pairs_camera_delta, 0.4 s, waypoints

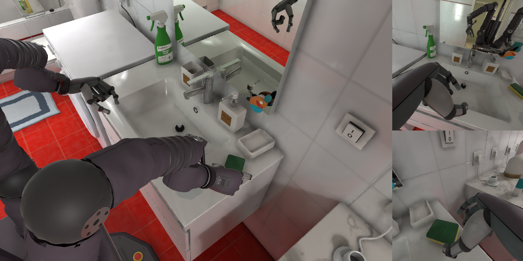R 113 130 846, 21 2 98, 94 28 -21, 53, tips 15 -6 140, 15 89 141, 7 35 80, -9 32 70, -22 32 62. L -295 -86 904, 64 67 37, -40 70 -59, 19, tips 15 -17 139, 15 -66 141, 7 -35 79, -9 -32 70, -23 -32 63. Camera 919, 1 -64 -77

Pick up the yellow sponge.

R: position x=+16 y=+2 z=+71 grip=+1 thumb thumb_x=+0 thumb_y=+0 thumb_z=+0 index index_x=+0 index_y=+0 index_z=+0 middle middle_x=+0 middle_y=+0 middle_z=+0 ring ring_x=+0 ring_y=+0 ring_z=+0 little little_x=+0 little_y=+0 little_z=+0 | L: position x=+0 y=+0 z=+0 grip=-1 thumb thumb_x=-1 thumb_y=+0 thumb_z=+0 middle middle_x=+0 middle_y=+0 middle_z=+0 ring ring_x=+0 ring_y=+0 ring_z=-1 little little_x=+0 little_y=+0 little_z=+0
